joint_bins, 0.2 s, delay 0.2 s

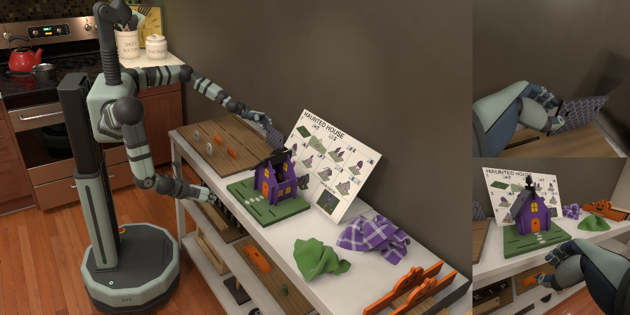R joints 153 47 -53 121 -53 1 -22, 401 -391 82, 30 65 -70, 91 -42 -1, 28, tips 13 19 104, 18 59 106, 3 60 105, -10 60 102. L joints 89 31 64 71 -3 12 -4, 723 88 96, 36 -82 -43, -91 -40 0, 24, tips 13 -20 104, 18 -57 105, 3 -57 105, -10 -57 103. Torso joints 727. Base. Camera 350 -1475 943, 12 83 -54, 99 -13 3

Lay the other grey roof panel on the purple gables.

128 128 128 128 128 128 128 89 128 128 128 128 128 128 128 128 128 128 128 128 124 124 127 123 125 128 128 33 128 125 127 128 130 128 128 129 128 128 128 128 128 128 128 128
